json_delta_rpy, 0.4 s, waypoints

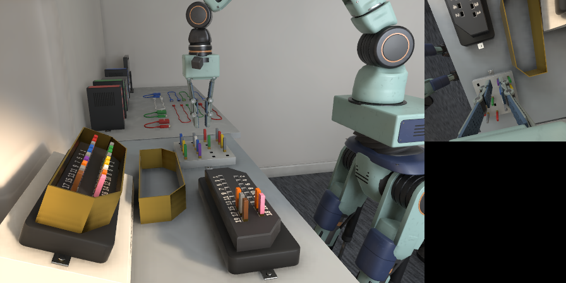R 509 -110 154, 0 1 -100, 100 -1 0, 20. Base. Camera 675 810 394, -20 -93 -31, -98 21 -1

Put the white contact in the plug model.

{"arm": {"position": {"x": 1.9, "y": -92.2, "z": -20.4}, "rotation": {"roll": -0.3, "pitch": -0.2, "yaw": 0.0}}, "base": {"forward": -0.1, "left": 0.0, "turn_left": 0.0}}
